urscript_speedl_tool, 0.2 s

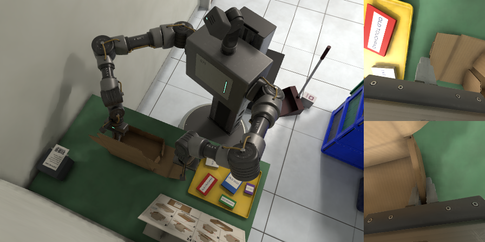R -346 1275 519, -16 93 -34, -92 -1 40, 9. L 11 1250 361, 2 100 -1, -92 2 39, 0. Base. Camera 1310, -1 90 44, 100 1 0

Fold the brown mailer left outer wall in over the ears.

speedl(in_tool([0.000, 0.000, 0.000, 0.00, 0.00, 0.00]), a=5) # right
rq_move(239) # right
speedl(in_tool([0.005, -0.095, 0.024, 0.00, -0.01, 0.03]), a=5) # left
rq_move(255) # left
set_base([0.000, 0.000, 0.00])
